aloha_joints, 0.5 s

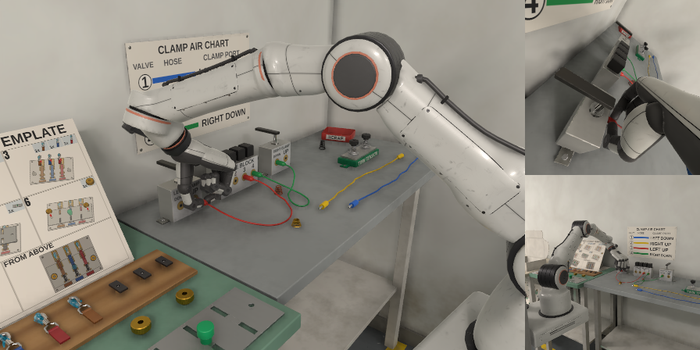R joints -21 46 64 -67 101 84, 727 113 26, 0 -1 -100, 8 -100 1, 0, tips 24 54 153, 26 80 155, 9 64 89, -15 61 80, -31 59 72. Torso joints 430. Base. Camera -45 627 479, 69 -62 -38, -67 -74 0
[-0.370, 0.795, 1.123, -1.171, 1.760, 1.464, 0.00, 0.024, 0.054, 0.153, 0.026, 0.080, 0.155, 0.009, 0.064, 0.089, -0.015, 0.061, 0.080, -0.031, 0.059, 0.072, 0.430, 0.000, 0.000, 0.000]

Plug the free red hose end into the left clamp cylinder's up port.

[-0.366, 0.858, 1.015, -1.192, 1.809, 1.412, 0.00, 0.030, 0.080, 0.138, 0.031, 0.055, 0.139, 0.009, 0.064, 0.089, -0.015, 0.061, 0.080, -0.031, 0.059, 0.072, 0.430, 0.000, 0.000, 0.000]
